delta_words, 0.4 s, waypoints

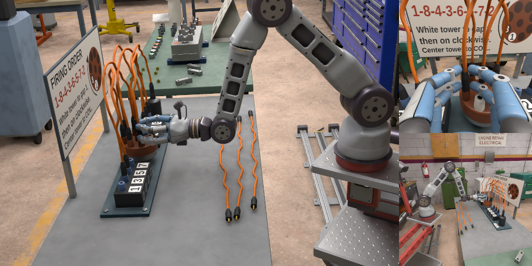R -223 629 1356, -99 2 14, 14 0 99, 10, tips 19 -14 146, 18 12 146, -18 15 146, -18 -15 146. Base. Camera 773, -3 43 90, 100 8 0

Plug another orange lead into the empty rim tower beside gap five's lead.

R right 44 up 8 away 24 tipaway 5 cw 1 tipright 8 open 15t500493501i500508501m500504500r500496500 B500500500
